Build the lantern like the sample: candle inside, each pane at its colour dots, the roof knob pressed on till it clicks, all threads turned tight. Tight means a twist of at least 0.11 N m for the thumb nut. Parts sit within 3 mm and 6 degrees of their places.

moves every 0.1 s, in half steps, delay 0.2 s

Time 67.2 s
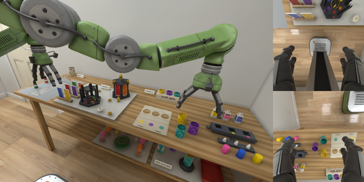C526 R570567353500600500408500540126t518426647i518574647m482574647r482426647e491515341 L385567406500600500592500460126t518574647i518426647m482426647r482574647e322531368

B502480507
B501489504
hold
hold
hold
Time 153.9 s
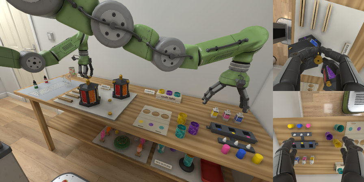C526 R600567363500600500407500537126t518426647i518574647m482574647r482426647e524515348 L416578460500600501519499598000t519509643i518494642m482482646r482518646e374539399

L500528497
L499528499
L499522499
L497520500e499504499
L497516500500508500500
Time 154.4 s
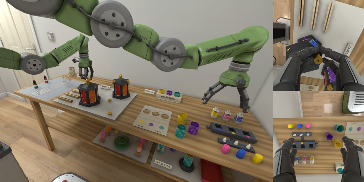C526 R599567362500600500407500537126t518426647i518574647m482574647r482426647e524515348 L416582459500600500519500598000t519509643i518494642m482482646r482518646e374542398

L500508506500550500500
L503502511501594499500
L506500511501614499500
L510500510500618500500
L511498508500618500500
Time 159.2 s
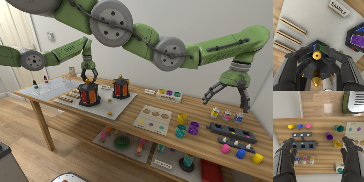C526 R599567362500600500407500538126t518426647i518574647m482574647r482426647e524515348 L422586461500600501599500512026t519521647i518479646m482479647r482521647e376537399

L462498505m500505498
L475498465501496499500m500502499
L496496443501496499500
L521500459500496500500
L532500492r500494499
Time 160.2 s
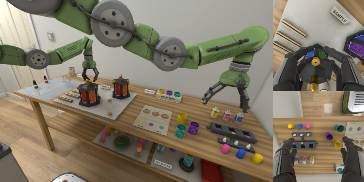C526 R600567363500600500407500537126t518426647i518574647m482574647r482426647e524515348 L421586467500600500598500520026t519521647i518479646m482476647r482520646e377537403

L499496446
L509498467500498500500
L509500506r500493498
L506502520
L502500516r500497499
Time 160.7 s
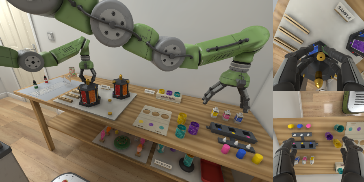C526 R599567362500600500407500537126t518426647i518574647m482574647r482426647e524515348 L418586460501600501597499522026t519521647i518479646m482479646r482524647e374538398

Lr500499500
Lr500501501
hold
L497498497r500501500
L500500497
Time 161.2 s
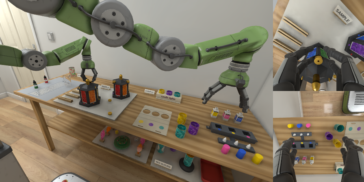C526 R599567363500600500407500537126t518426647i518574647m482574647r482426647e524515348 L419586464501600500597499523026t519521647i518479646m482479646r482521647e376538400

L511500486500498500500
L519498480
L507496510500496500500
L487498540m500501500
L469498532500496500500
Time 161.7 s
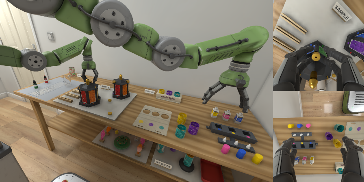C526 R599567363500600500407500537126t518426647i518574647m482574647r482426647e524515348 L422586461500600500597500524026t519521647i518479646m482478647r482521646e376538399

L463498503m500505499
L478500468500496500500
L503498448
L525500460500496500500r500495499
L532498495m500499500r500493499
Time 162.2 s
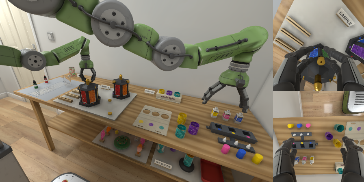C526 R599567363500600500407500537126t518426647i518574647m482574647r482426647e524515348 L417586464500600500596500527026t519521647i518479646m482479647r482525647e374538400

L513500532500498500500r500498500
L488500553499496499500
L468500533m500501500
L460498501501496499500m500505499
L480498464
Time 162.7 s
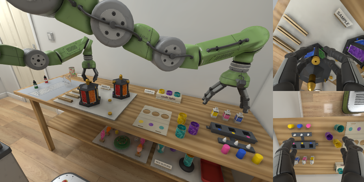C526 R600567363500600500407500537126t518426647i518574647m482574647r482426647e524515348 L420586466500600500595500531026t519521647i518479646m482475647r482521647e377537403

L508498446500496500500
L529500461499496501500
L532498498r500493498
L512500534500498500500r500498499
L484502551499496499500
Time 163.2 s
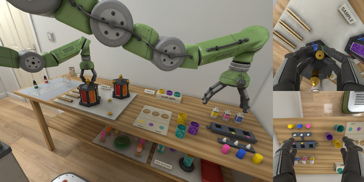C526 R599567362500600500407500538126t518426647i518574647m482574647r482426647e524515348 L420586459500600501594500534026t519521647i518479646m482479647r482522647e375539397

L464500532501496499500
L462498496501496499500
L482498461500496500500
L510496446500496500500
L531500466
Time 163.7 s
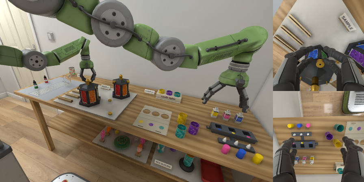C526 R599567363500600500407500537126t518426647i518574647m482574647r482426647e524515348 L416587466500600500593500537026t519521647i518479646m482479647r482521646e375538401

L533500501500498500500r500493499
L510500535500496500500r500498500
L482502550500496500500
L462500530500496500500
L460498495
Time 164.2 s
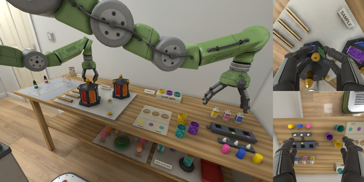C526 R600567362500600500407500537126t518426647i518574647m482574647r482426647e524515348 L421587463500600500591500540026t519521647i518479646m482476647r482521646e377538401

L485498461501496499500
L515496447
L531500466500498500500
L531500502499496501500r500493498
L509500537r500498499
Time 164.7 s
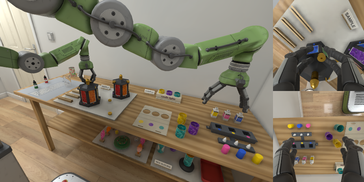C526 R599567363500600500407500537126t518426647i518574647m482574647r482426647e524515348 L418586459501600501590499543026t519521647i518479646m482479647r482524647e374540397

L480500550499496499500
L462500528501496499500
L462498494501496499500r500501501
L485498461
L515498447500498500500
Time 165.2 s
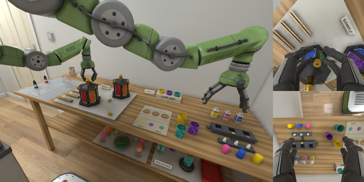C526 R600567363500600500407500537126t518426647i518574647m482574647r482426647e524515348 L417587466500600500588500547026t519521647i518479646m482478647r482521646e376538402

L533500468500496500500r500495499
L534500505500496500500r500493498
L506500537r500497499
L475500549500496500500r500499500
L459500525
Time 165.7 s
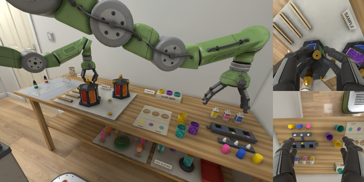C526 R600567362500600500407500538126t518426647i518574647m482574647r482426647e524515348 L422586461500600500587500550026t519521647i518479646m482479646r482521647e376540399

L462498491501496499500m500505499
L488498461
L519498449500496500500
L535500470
L533500507500498500500r500493498
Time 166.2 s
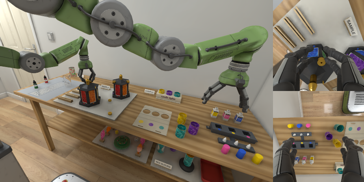C526 R599567363500600500407500537126t518426647i518574647m482574647r482426647e524515348 L416587461501600501585499553026t519521647i518479646m482479647r482527648e373540399

L505500535500496500500r500498499
L477502544500490500500m500499500
L472500515500466500500m500501500
L481500476501438499500m500505499
L487500468501426499500m500505499
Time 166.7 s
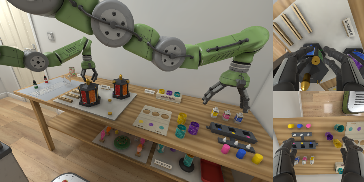C526 R600567363500600500407500537126t518426647i518574647m482574647r482426647e524515348 L418587465500600500580500560026t519521647i518479646m482475647r482520646e376539402

L491500478500424500500t500497500i500502500m500501500r500498500
L496500487500432500500t500495500i500504500m500499500r500496500
L497500492500446500500t500495500i500504500m500498500r500500501
L497500494499470499500t500495500i500504500r500501500
Lt500496500i500505500
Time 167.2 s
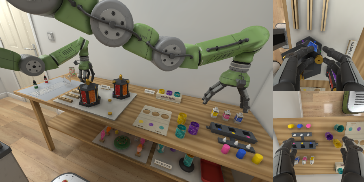C526 R599567362500600500407500538126t518426647i518574647m482574647r482426647e524515348 L416587460500600501532499595021t519518647i518481646m482480646r482520647e374544398

hold
L497500497t500497499i500504499m500503500r500493499
Lt500492496i500511495m500512497r500484495
Lt500486493i500519490m500521492r500476490
Lt500485492i500520489m500523490r500472487
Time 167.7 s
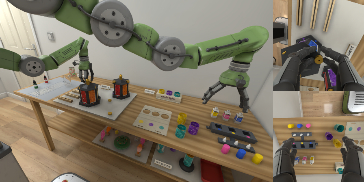C526 R599567363500600500407500537126t518426647i518574647m482574647r482426647e524515348 L416587459501600500520500598007t519511646i518488646m482481646r482520647e373544397

L497498497500500500500t500492497i500511495m500517493r500478491
L497498497t499500500i500501500m500507498r500488496
L497498503500532500500t500505502i500494503m500501500r500495499
L499498513500578500500m500501500
L503498514500602500500t500502500i500497501m500502499r500493498
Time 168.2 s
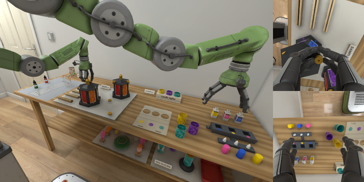C526 R599567363500600500407500537126t518426647i518574647m482574647r482426647e524515348 L416587460501600500523500597000t518507644i518494643m482484645r482518646e373544397

L506498511501610501500t500493497i500509496m500513496r500483494
L509498508503610500500t500486493i500519490m500522490r500474488
L511498505501610499500t500487494i500518491m500522490r500473488
Re500496503 L513498501500608500500t500494497i500510495m500516493r500479491e510472507
L513498498500610500500t500501500i500499500m500506498r500489496
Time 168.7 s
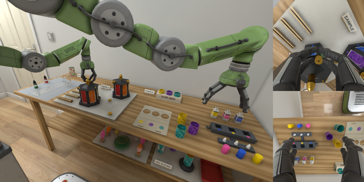C526 R600567363500600500407500537126t518426647i518574647m482574647r482426647e524515348 L418587463500600500589500547000t519506643i518494643m482484645r482518646e375540400

L513498496500610500500t500506502i500493503m500501500r500495499
L511496491501610499500m500501500
L507498490501594499500t500502501i500497501m500503499r500493498
L504498493500570500500t500494498i500508497m500511496r500485495
L503496497500534500500t500496498i500506497m500509496r500488495
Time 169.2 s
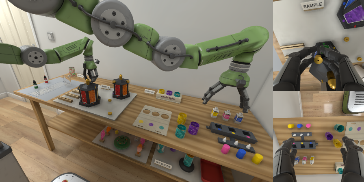C526 R600567363500600500407500537126t518426647i518574647m482574647r482426647e524515348 L423587462500600500581500441006t519510645i518489645m482482646r482519647e377534400

L499496501501498499500t500506501i500495501m500502499r500497498
L497496503501486499500t500516503i500484503m500496501r500505500
L497496503t500515503i500484503m500494501r500507500
Lt500509501m500494501r500506500
Lm500497500
